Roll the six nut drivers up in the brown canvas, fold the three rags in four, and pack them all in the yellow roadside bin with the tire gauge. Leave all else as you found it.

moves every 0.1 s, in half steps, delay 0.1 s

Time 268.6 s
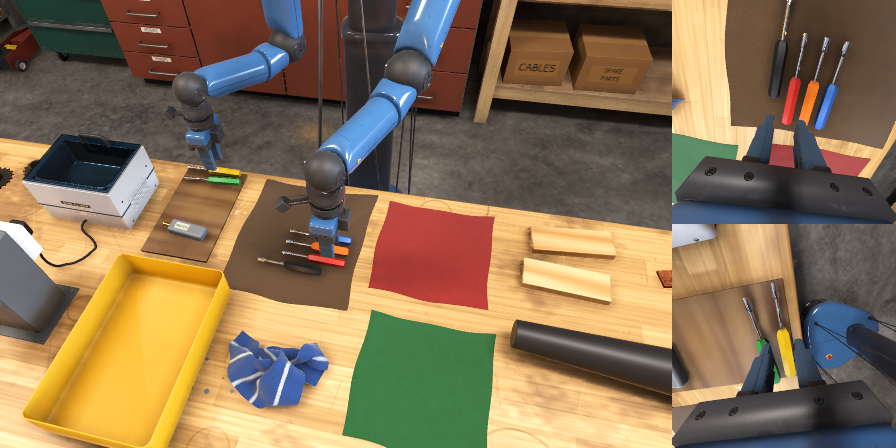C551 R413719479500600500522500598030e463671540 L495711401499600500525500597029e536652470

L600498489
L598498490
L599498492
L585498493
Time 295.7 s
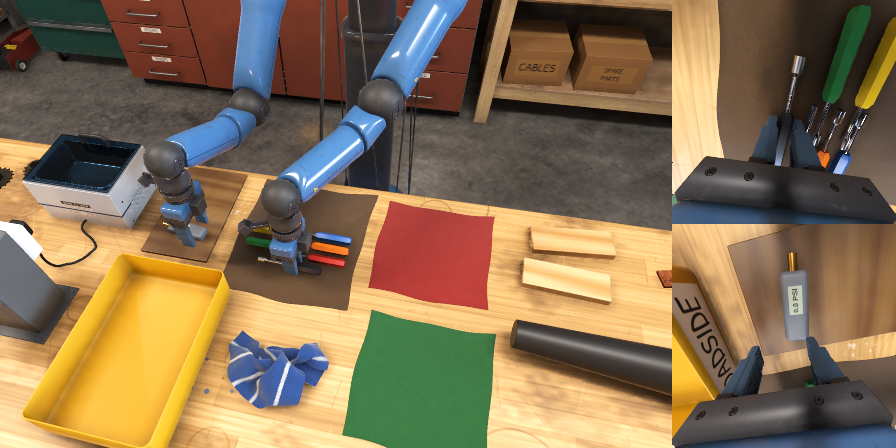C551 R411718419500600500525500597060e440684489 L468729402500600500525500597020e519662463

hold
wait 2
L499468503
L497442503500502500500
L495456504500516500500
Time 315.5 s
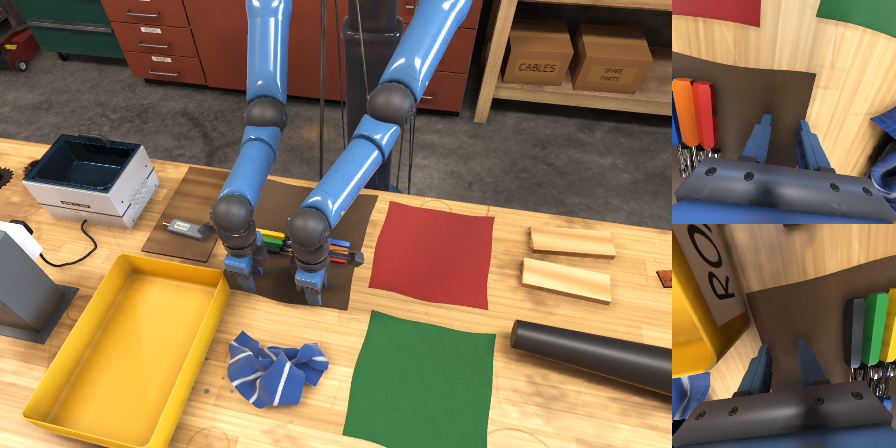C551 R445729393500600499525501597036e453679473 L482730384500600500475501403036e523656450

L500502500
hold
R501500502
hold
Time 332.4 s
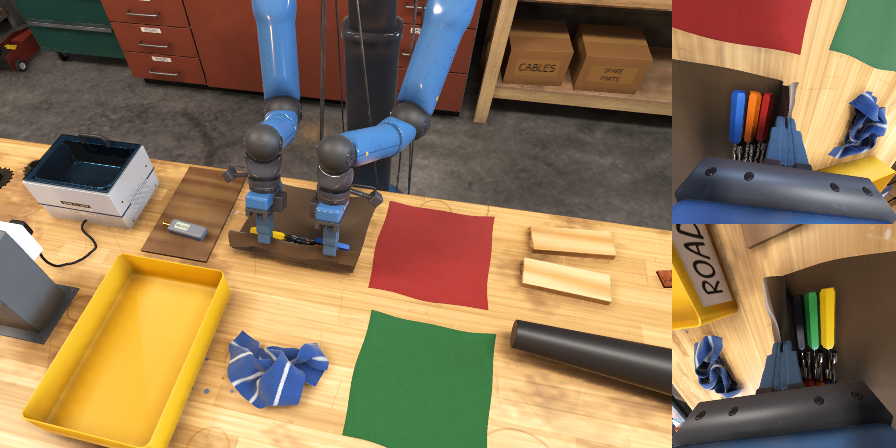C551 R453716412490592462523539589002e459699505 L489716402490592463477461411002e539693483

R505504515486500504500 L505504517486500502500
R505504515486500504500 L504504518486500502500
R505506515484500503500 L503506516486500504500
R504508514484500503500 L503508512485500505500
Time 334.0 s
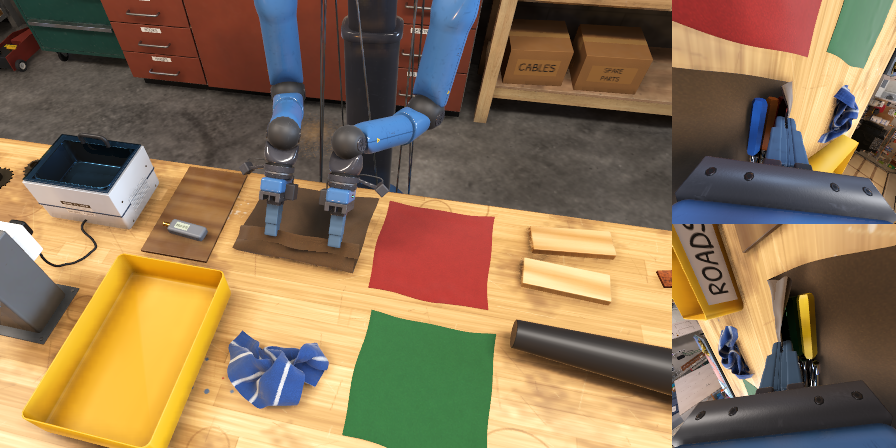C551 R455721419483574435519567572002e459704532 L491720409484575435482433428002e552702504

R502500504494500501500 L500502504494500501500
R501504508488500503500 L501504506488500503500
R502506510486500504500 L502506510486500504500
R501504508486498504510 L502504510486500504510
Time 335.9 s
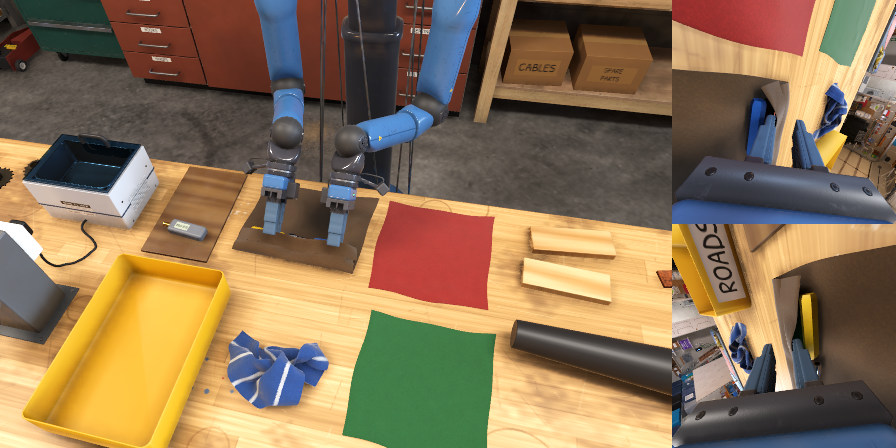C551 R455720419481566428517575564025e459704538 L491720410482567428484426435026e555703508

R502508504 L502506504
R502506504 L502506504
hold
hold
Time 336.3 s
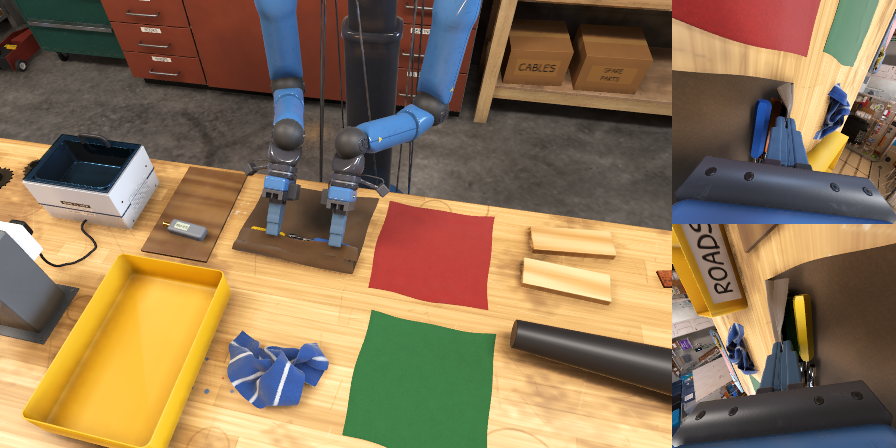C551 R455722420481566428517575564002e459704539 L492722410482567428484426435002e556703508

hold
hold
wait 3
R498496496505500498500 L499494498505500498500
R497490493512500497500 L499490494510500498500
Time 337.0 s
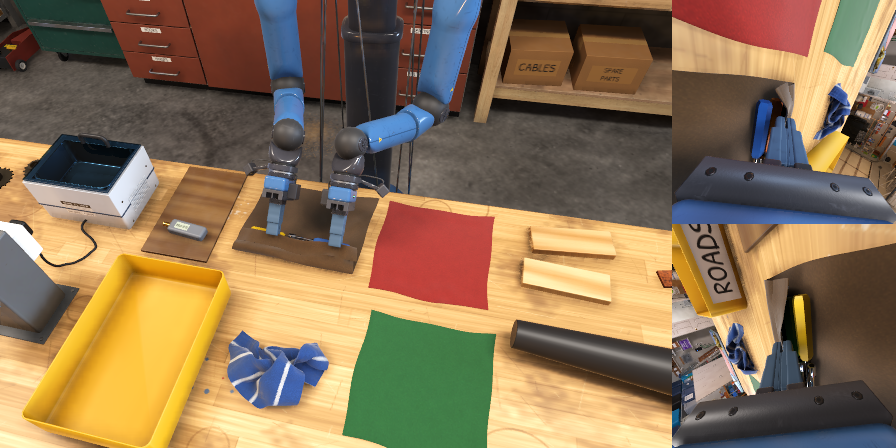C551 R455722420481567428517574565002e459704538 L492722411482568429483426434002e555703508

R496488491514500496500 L498488490512500497500
R498490490514500496500 L497490488514500496500
R497490488514500498500 L497490488514500496500
R496488486514500498500 L496488486514500496500
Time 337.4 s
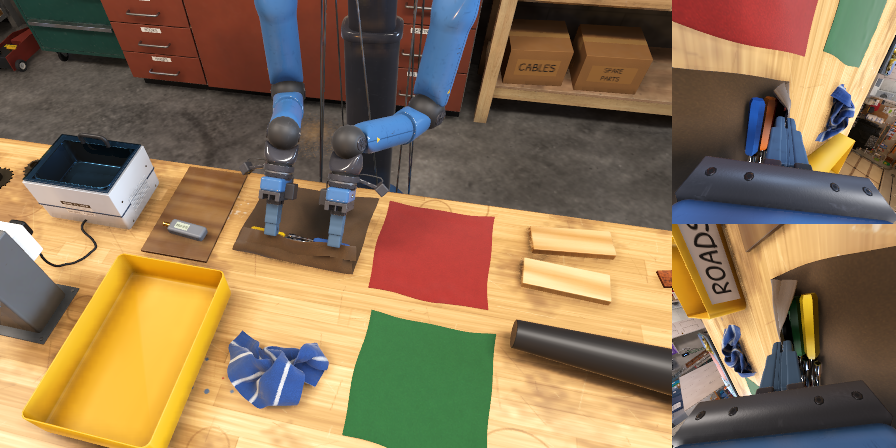C551 R455719418483574435519567572002e460704529 L491719408484574435482433428002e551701502

R497488484514500496500 L497488484514500496500
R497488484514500496500 L495488485514500498500
R496490480514500496500 L495492483514500498500
R495494478514500496500 L495494478514500496500
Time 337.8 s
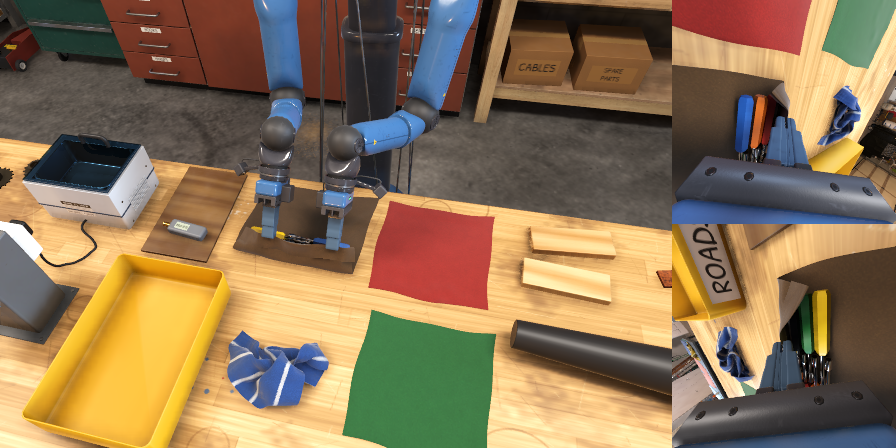C551 R454717414486581443520559578002e460703519 L490717405485581443480441421002e546699494

R495496478514500496500 L495496478514500496500
R495498478514500496500 L495496478514500496500
R495502478512500497500 L495502478512500497500
R495506478510500498500 L495506478512500497500
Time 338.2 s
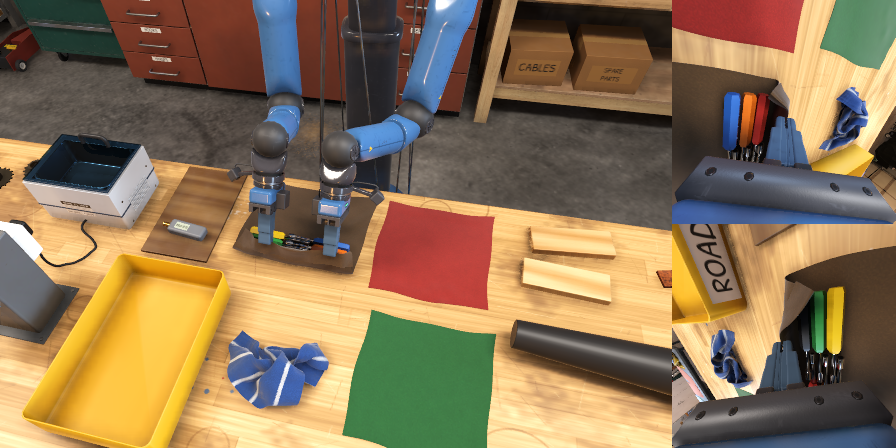C551 R452716409488587451522550584002e459700509 L489716400488587452478450416002e541695486

R496508480510500498500 L495510478512500497500
R496510480512500497500 L496510480510500498500
R494512481510500498500 L496512482508500499500
R495514483508500499500 L496514482508500499500
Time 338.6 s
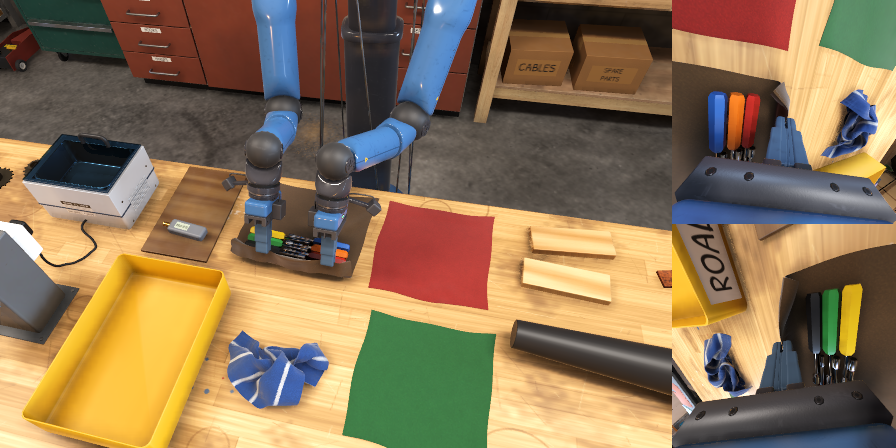C551 R451719404490591459522542588002e458697501 L488719395490591459477458412002e538691480

R495516485506500499500 L497514484506500499500
R496516486506500499500 L495514485506500499500
R497516488505500498500 L497518488505500498500
R498516490504500498500 L499516492504500498500
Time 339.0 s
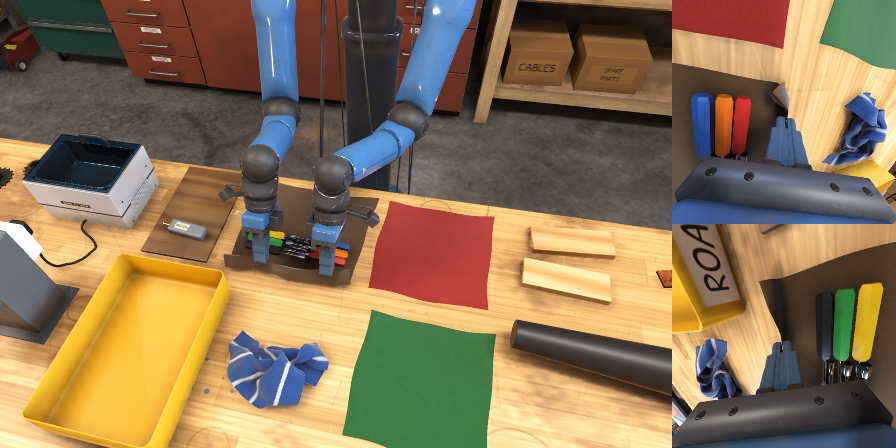C551 R450722401491593464523538590002e458696497 L487722392491593464477463410002e536688476

R499516492504500498500 L499518494504500498500
R500516496506500499500 L498516495506500499500
R499516498512500497500 L499514498512500497500
R501520502520500496500 L500514500520500496500
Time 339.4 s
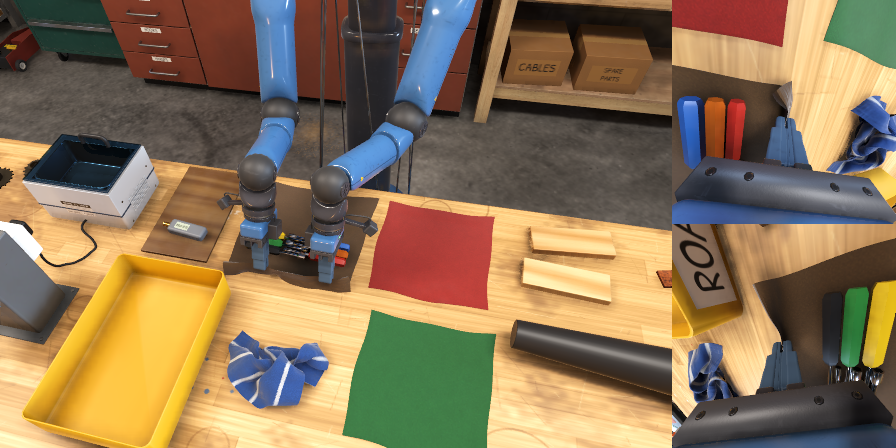C551 R450725399491594467523534591002e458694494 L486726390492594468477467409002e535686473

R500524504525500493500 L501516502522500495500
R502524504525500493500 L500514500524500494500
R501514502524500494500 L501510502524500494500
R500512504524500496500 L502512504524500494500
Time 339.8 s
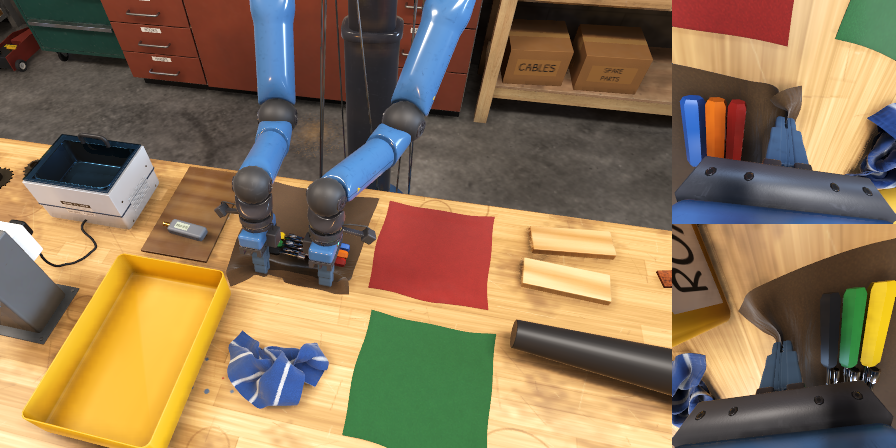C551 R450728400496598483524518595002e456690486 L486729390496599484476483404002e532679466

R501514506524500496500 L502514504524500494500
R500518504522500495500 L502516504522500495500
R500518504516500497500 L502516504515500495500
hold
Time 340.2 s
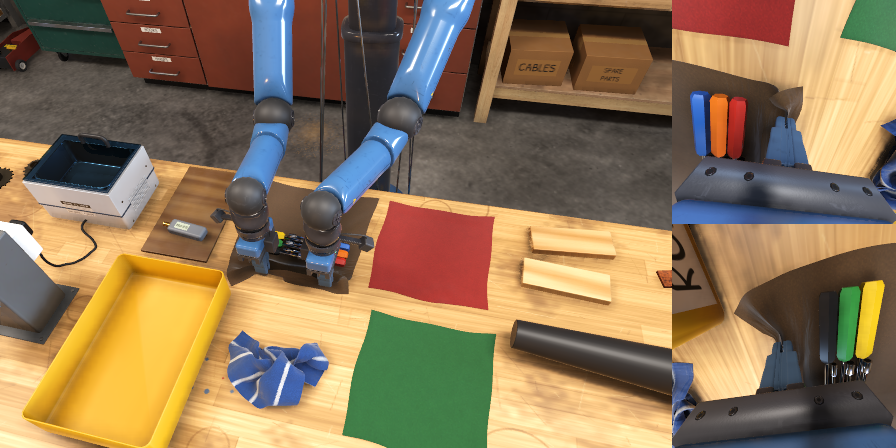C551 R450728400500600497525503597002e455685479 L486729391499600498475498403002e529671459

hold
R499508503 L503506503
R498498501 L502496499
R498488496 L500486496
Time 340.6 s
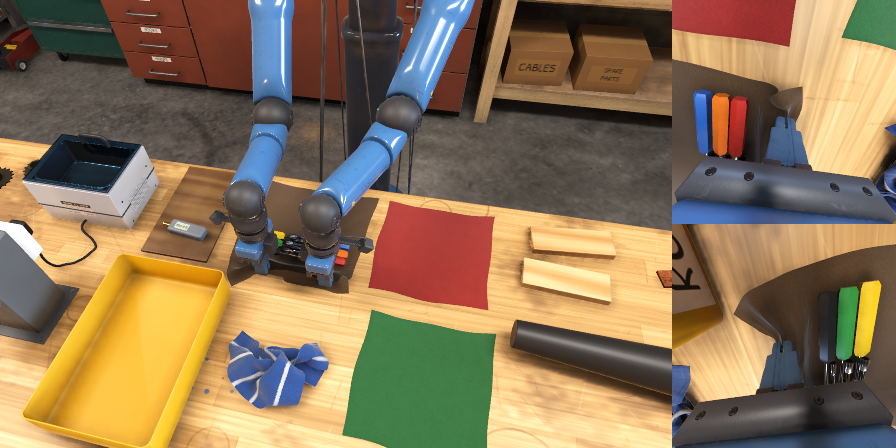C551 R450728400500600499525501597002e455684479 L487729391500600500475500403002e529671459

R498482495 L499480494
R499484494500500500500 L499486494
R499492492 L499494492
R497498488 L497498488
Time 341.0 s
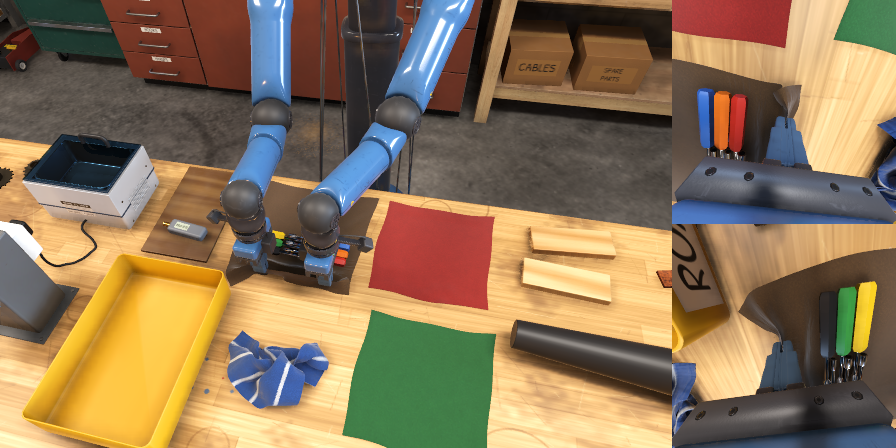C551 R450726399500600500525500597002e455683477 L486726390500600500475500403002e528669457

R496500486 L496500486
R496502486 L496500486
R497500488 L497498488
hold
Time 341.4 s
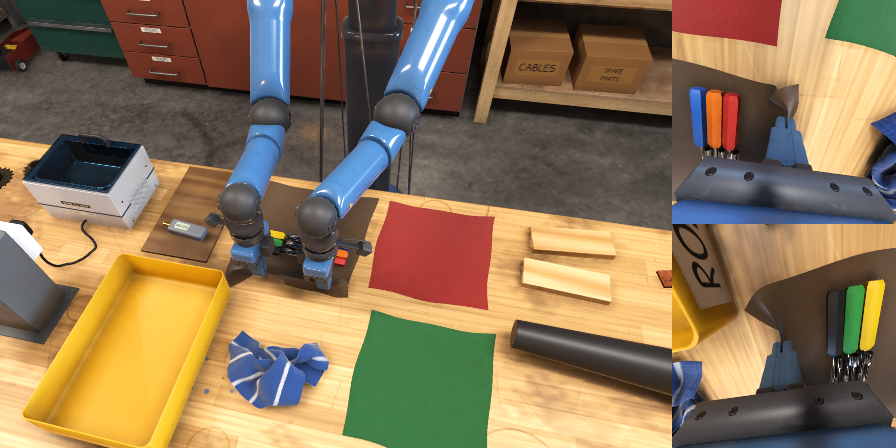C551 R449726396500600500525500597002e455681474 L485726387500600500475500403002e527665455

hold
hold
R502492504486500504500 L500492504486500502500
R502484510472500506500 L501484508472500506500
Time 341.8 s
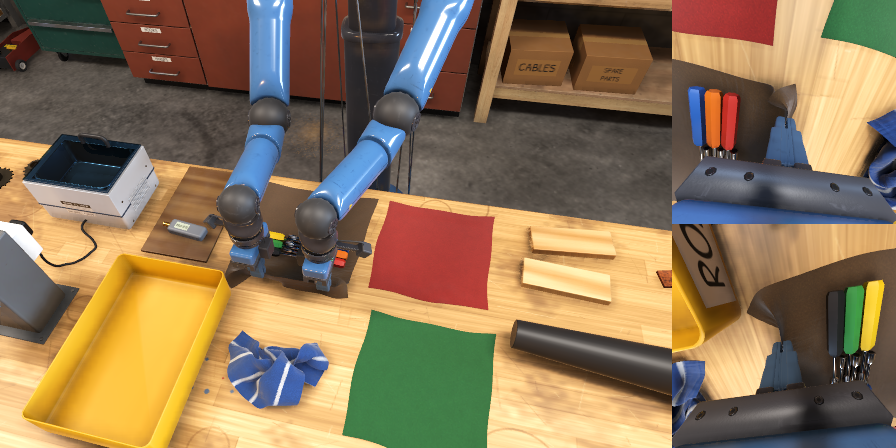C551 R449725395499600498525502597002e455682477 L485725386500600499475499403002e528668457

R505480515466500508500 L504480514466500508500
R505478515466500508500 L503478516466500508500
R503482512468500507500 L505484515468500507500
R501490508470500507500 L504490509468500507500
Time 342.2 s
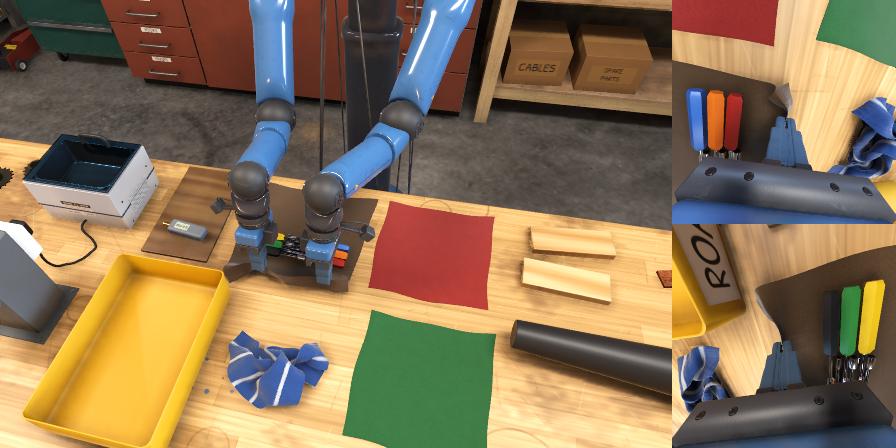C551 R450721398493596474524527593002e457692490 L486721389494596474476474407002e533683470

R501494508471500508500 L501494508470500507500
R501492508471500508500 L501492508470500507500
R502490510470500507500 L502490510470500507500
R503490512472500506500 L503490512473500508500
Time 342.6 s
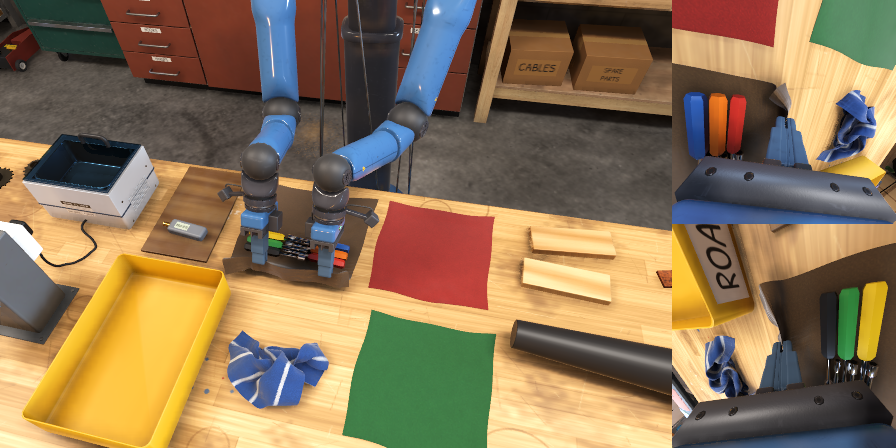C551 R450719400488588453522548585002e459698503 L487719391488588453478452415002e539692482

R501494508482500504500 L501494508483500505500
R501498502
hold
hold
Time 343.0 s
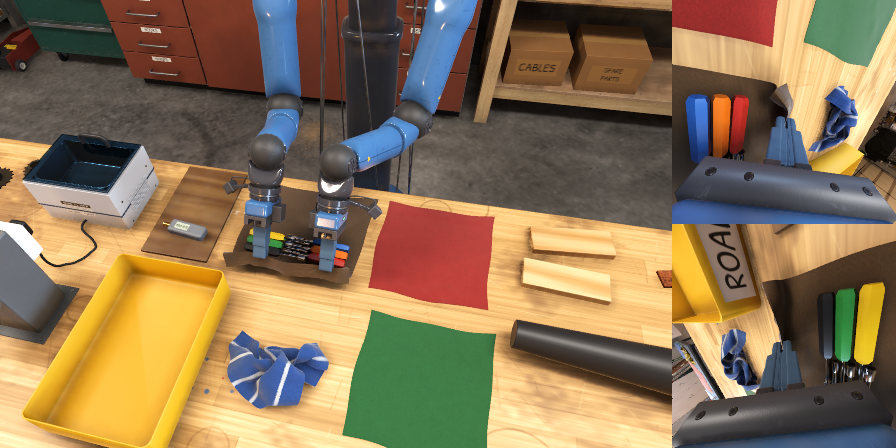C551 R450718402486582444520558579002e459700508 L487718392486582444480443421002e541694486

hold
hold
hold
R499502492493500503500 L499502492494500501500
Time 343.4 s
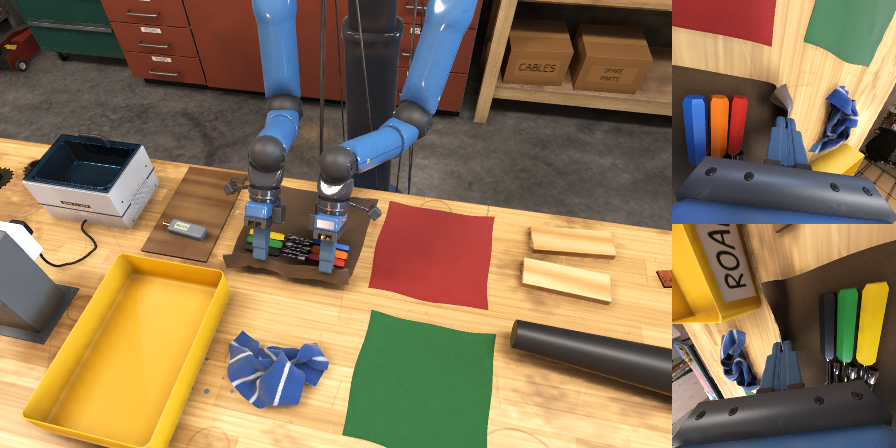C551 R450718401486582444521558579002e459700508 L487718392486582445480443420002e541694485

R495508485486500504500 L497508484486500504500
R496510482485500505500 L496510482485500505500
R496508482485500505500 L495508483485500505500
R496508482485500505500 L495508485484500503500
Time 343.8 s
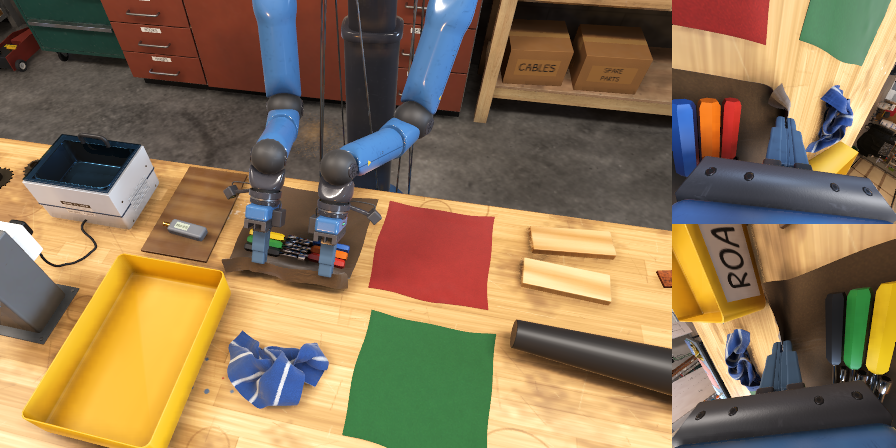C551 R450720398484576437519565574002e459701511 L486720389484577438481436426002e542695487

R495508485486500502500 L497508484486500502500
R497508488 L496508486490500502500
R498512490496500502500 L497510488496500502500
R497512488 L498512490
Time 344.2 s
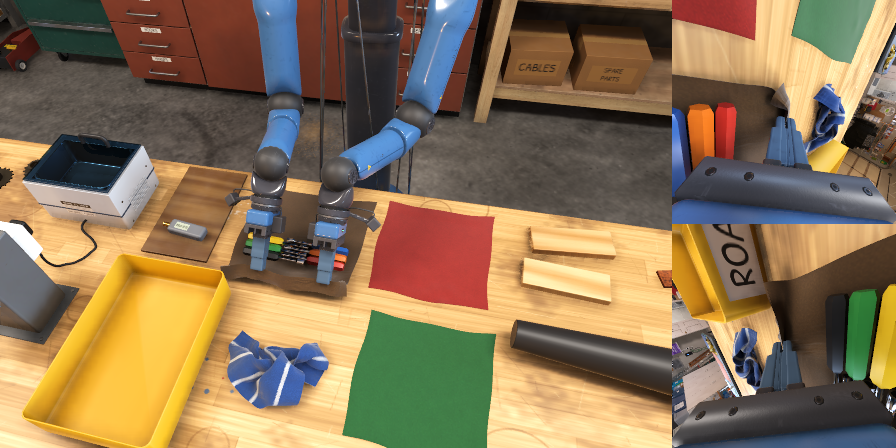C551 R449722395483571431518571568002e459701512 L485722386483571431482429431002e543696488

R498510490 L498510490
R498510490 L498510490
R498510490502500499500 L498510490502500499500
R498508495510500498500 L499508494510500498500
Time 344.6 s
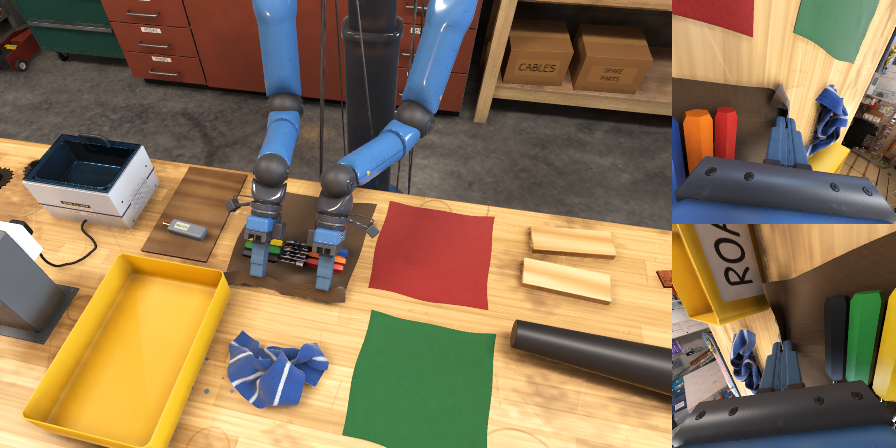C551 R448725393482571431517571568002e459701510 L485725383483571432482430431002e542695486

R499506498517500495500 L500506500518500496500
R501506502522500495500 L500506500522500495500
R501504502520500496500 L501506502519500494500
R501502502514500496500 L501502502512500497500
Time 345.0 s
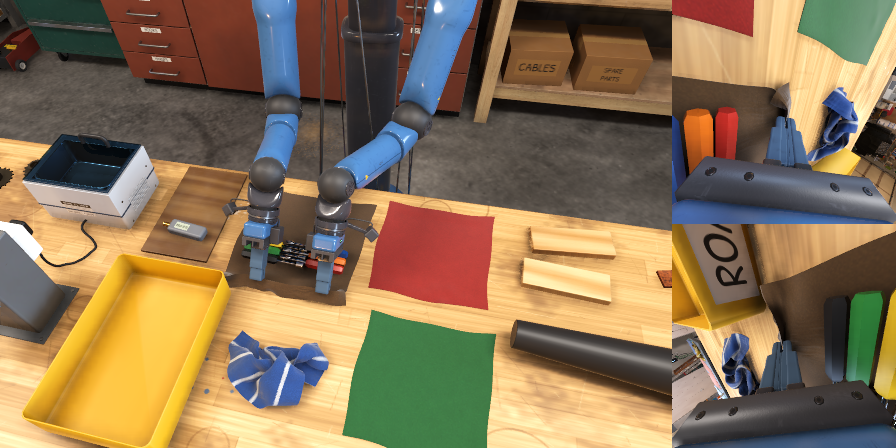C551 R448726392485579441520561577002e459698504 L485726383485580442480440423002e539692481

hold
hold
hold
hold
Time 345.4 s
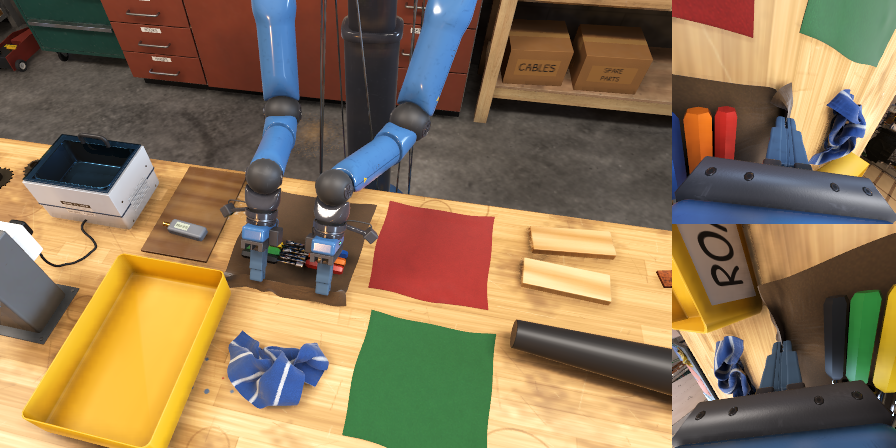C551 R448726392486582444520558579002e458698503 L485726383486582444480442421002e539691480

R499500498510500498500 L499500498512500497500
R498500496522500495500 L498500496522500495500
R498500495525500493500 L498498495525500493500
R499500494525500493500 L498500496525500493500
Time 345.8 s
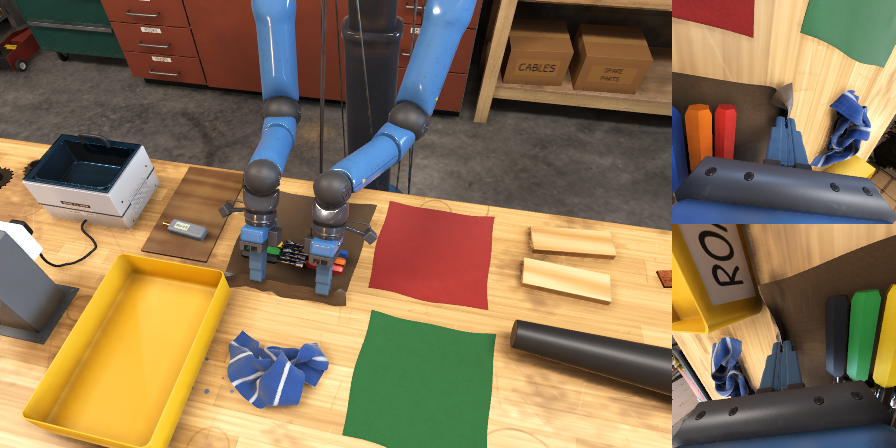C551 R448726392488587453522549584002e458695496 L485726383488587453478451415002e536687474

R500498496525500493500 L500496496525500493500
R499496498524500494510 L499496498524500496510
R500496500516500497508 L499496498518500496508
R500496500510500498518 L502496499510500498518
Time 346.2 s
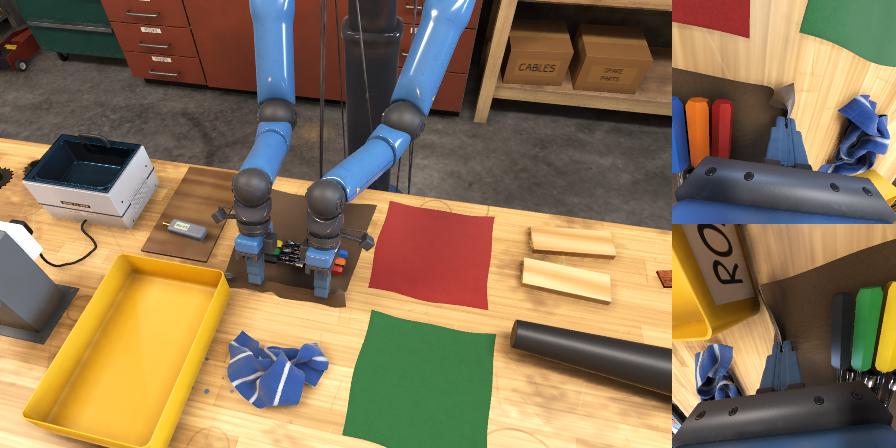C551 R448726391492595469524532592002e457690486 L484726382492595470477469408002e532679466

L500496500
R500496500504500498528 L500498500504500498518
R500498500504500500500 L500498500504500498500
R500498500504500500500 L500498500504500498500
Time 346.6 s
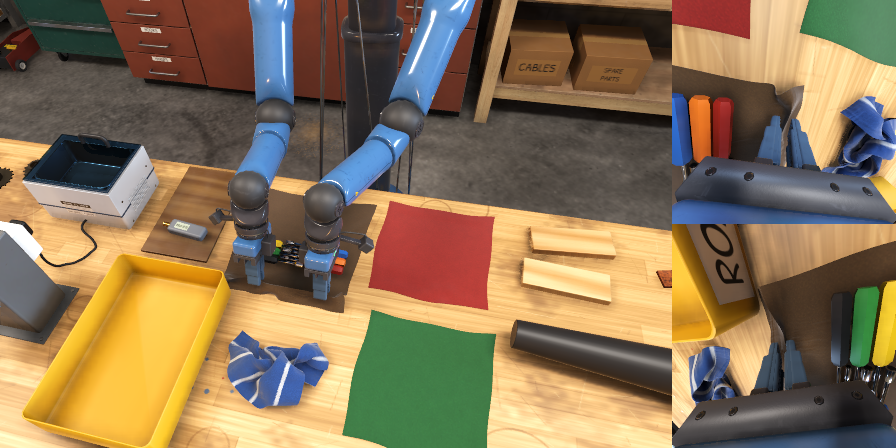C551 R448725391493596473524528593019e456688484 L484726382493596474476473407028e531677464

R500500500
R500496500502500499507 L500496500502500499507
R500488504 L500488504
R501478508500500500507 L501478508500500500507
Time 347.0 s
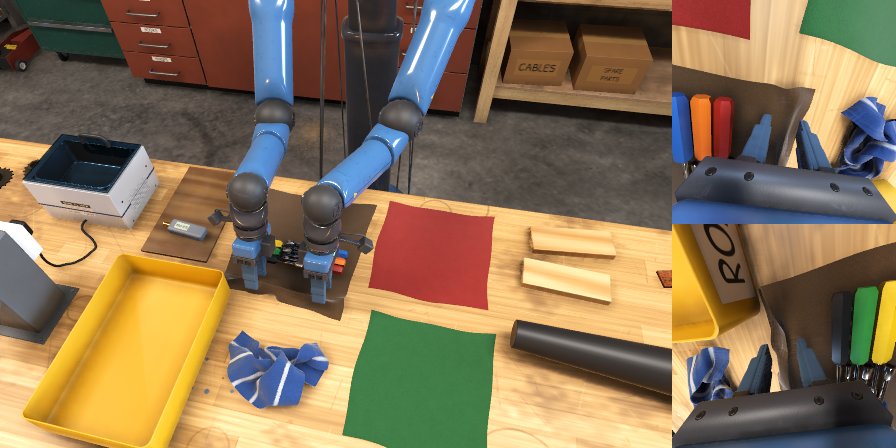C551 R448725391493597475524526594037e456688483 L484725382494597475476475406037e530676463

R502474510 L503474512
R504474509498500501506 L502474510500500500506
R504474509 L502474510
R502476510 L503476507
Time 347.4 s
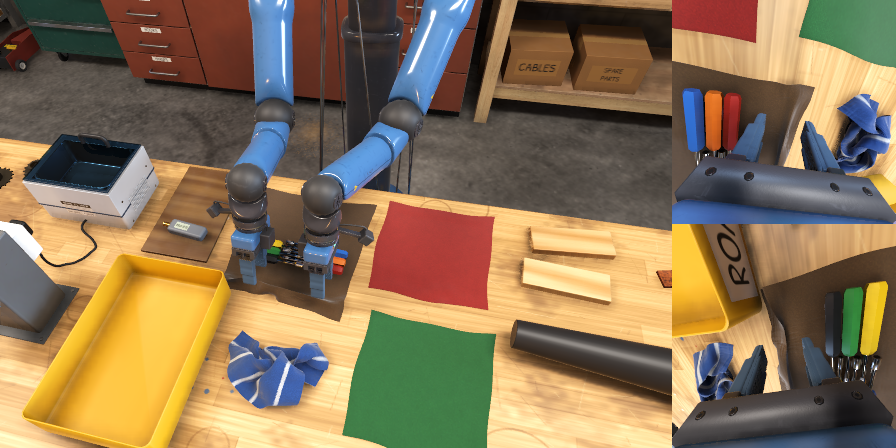C551 R448719393493596474524527593050e456688484 L485720384494597475476474406050e531677464

R501486506 L502486505
hold
hold
hold
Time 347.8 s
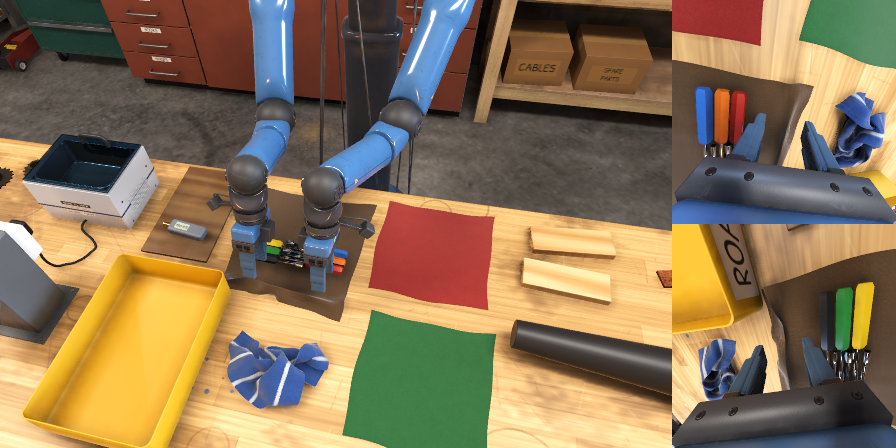C551 R449717394493596474524527593050e456688484 L485717385494597475476475406050e531678465

R499498518496514495500 L506498515497486508500
R497496534492530491500 L511496530495470513500
R495496544489534490500 L515496539493466514500
R495496544487534490500 L515496539493466514500
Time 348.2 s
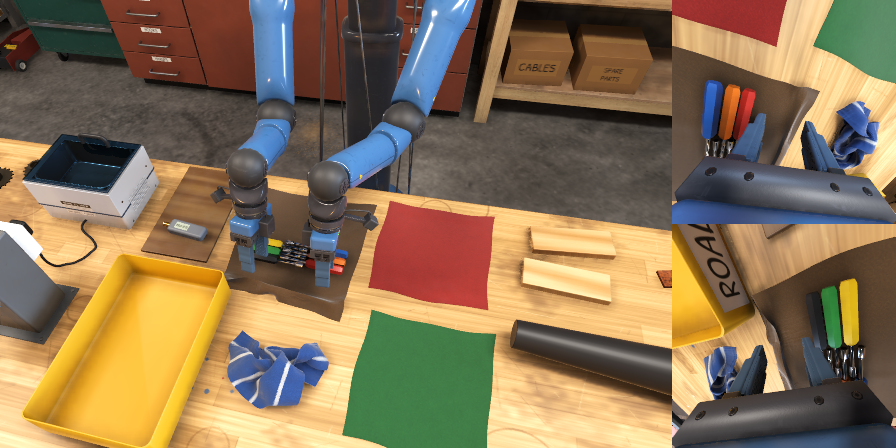C551 R448717400493595470541530586050e456692491 L487716390491595471495470405050e534684471

R497498543489534490500 L516498537496466515500
R496498541489534490500 L515498535496466515500
R495498539489534490500 L515500535495466513500
R495498539490534491500 L513498536495466513500
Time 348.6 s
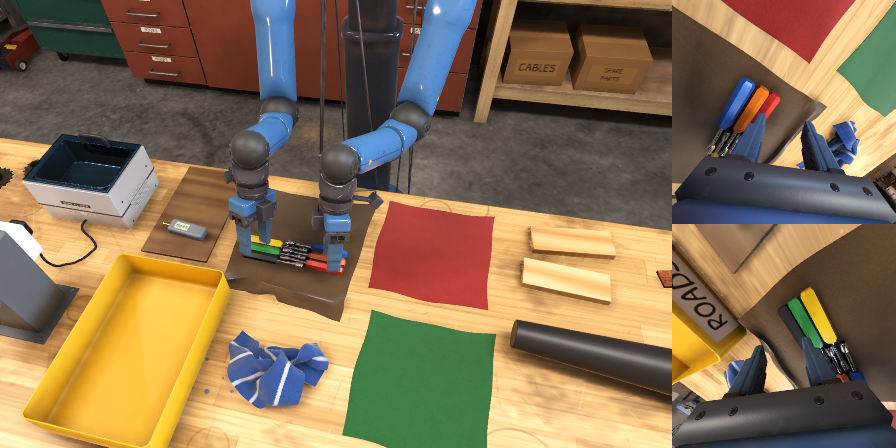C551 R447716409492593463564533569050e457698502 L491716398489593464523468408050e539691480

R496498541490534491500 L513496536496464515500
R496498541489532490500 L515498535496466515500
R497502534491530489500 L512504532497466514500
R500506526493530488500 L506510528500466515500
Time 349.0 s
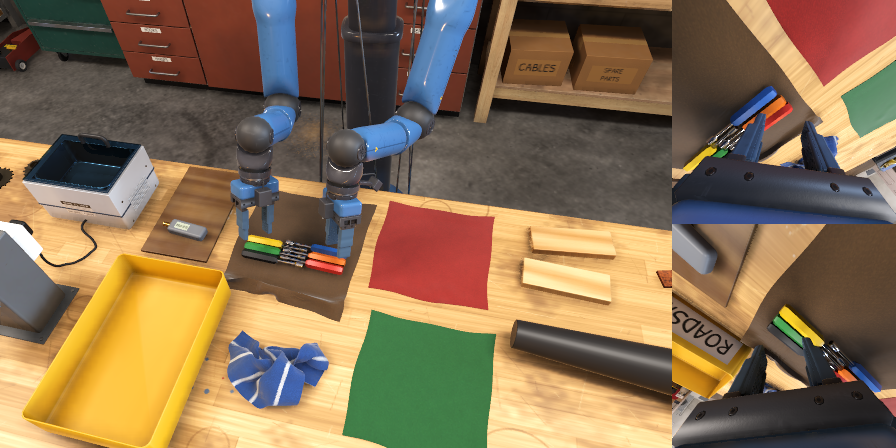C551 R446716417489590458581532548050e458701512 L494716405489590459550469419050e543696488

R503510521494530485500 L505512526501468517500
R503510521494528485500 L505512526501468517500
R502508523494528485500 L503510527502466519500
R502508525494528487500 L503510527502466519500
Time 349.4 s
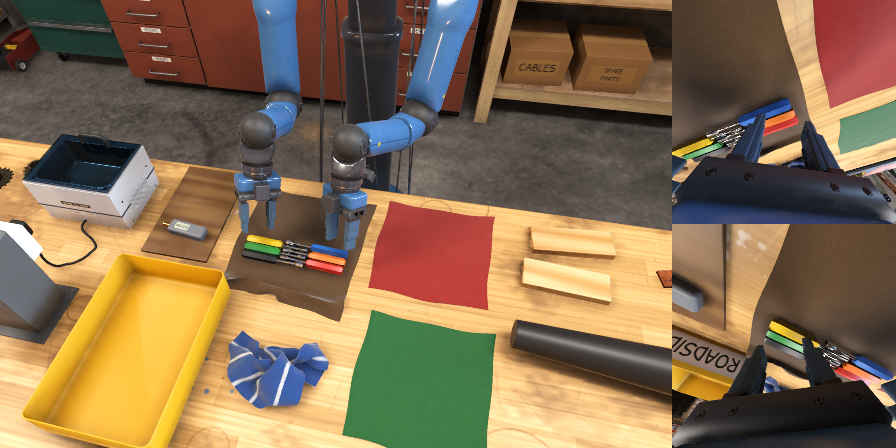C551 R447718422489589456593524527050e458703519 L495719411488589457572478435050e547699494

R502510523494530487500 L505510526501468517500
R503510523494530485500 L505510526499468518500
R503508523494528485500 L505510526499466518500
R502508523494528485500 L505512526501466517500
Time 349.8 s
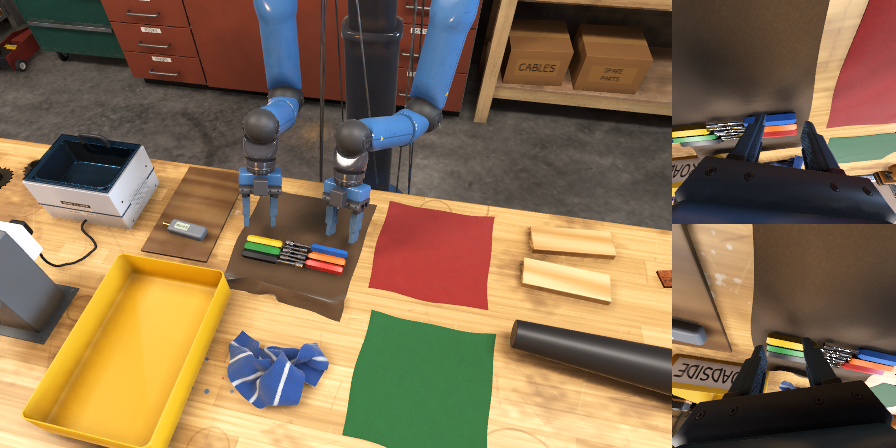C551 R448720427489588454599515505050e459704526 L496721417487588454589489455050e551701500

R502508523493528488500 L505512526501466517500
R502510523494528487500 L504512524501470517500
R503510523494528485500 L503514516500482511500
R503510521494528487500 L502516504
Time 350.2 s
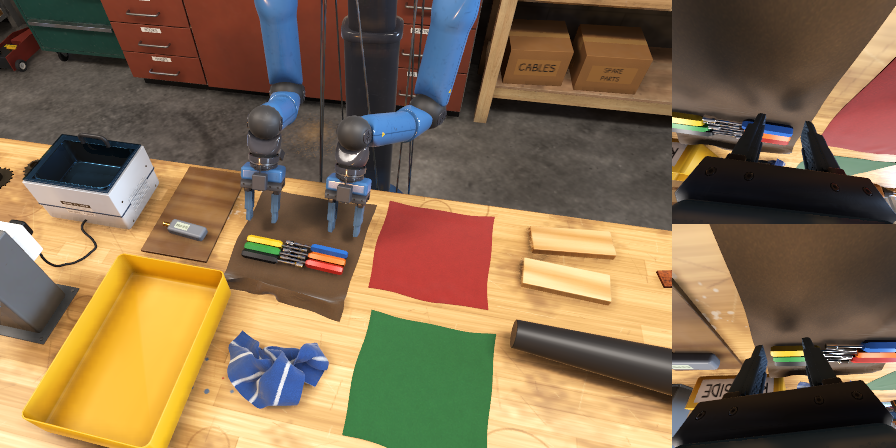C551 R448722432488587452598504482050e459704533 L497724422487586451597500475050e554702505

R501514513497516493500 L500520500
R500518504 L500520500
R498520501 L500520500
R500518500500500500500 L500518500
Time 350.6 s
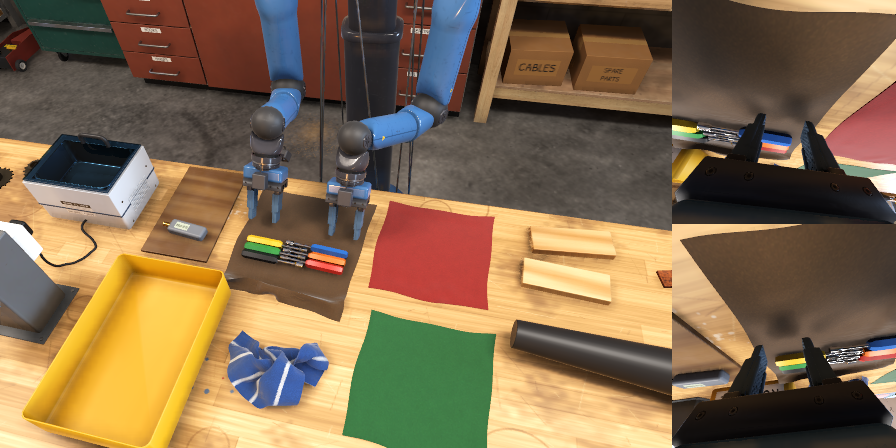C551 R448726434487587452597501475050e459704537 L497728422487587452597500475050e555703507

R500518500 L500510500
R500518500
R500512500
hold
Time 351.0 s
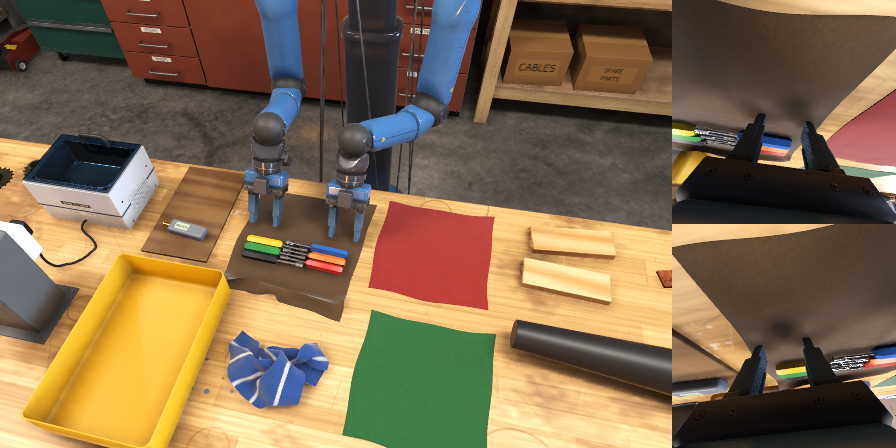C551 R448729434487586451597500475050e459704538 L497729422487586451597500475050e555703507

hold
R500506504 L502506505
R502506510 L502506510
R503506512 L503506512
R504506514 L504506514
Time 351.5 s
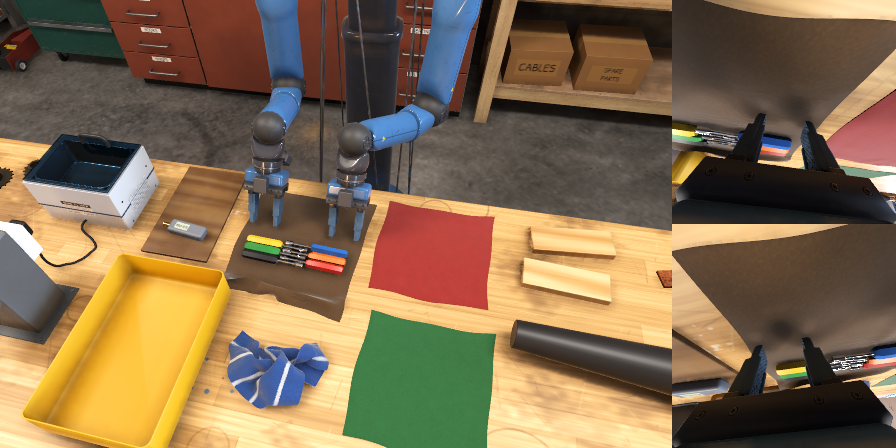C551 R449729435487586451597500475050e459704539 L497729422487586451597500475050e556703508

R504506514 L505506515
R502506514 L504506514
R502506514 L504506514
R504506514 L504506514
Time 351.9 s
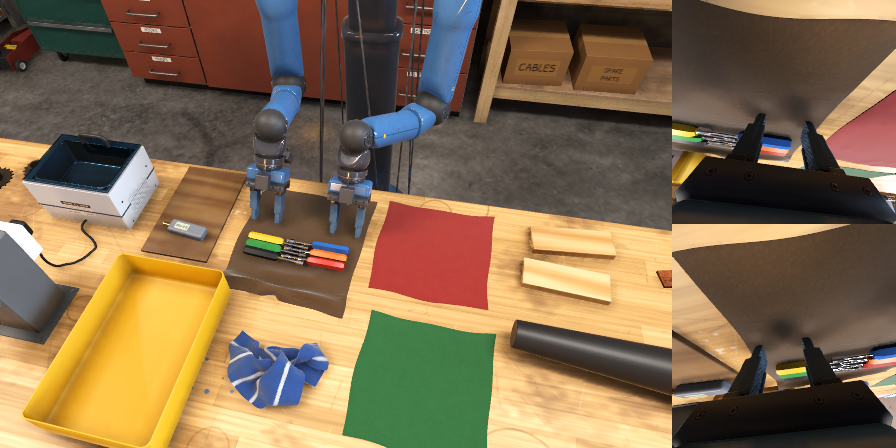C551 R449729438487586451597500475050e459704542 L498729425487586451597500475050e557703509

R504506514 L504506514
R504506514 L502506514
R502506514 L502506514
R502506514 L504506514
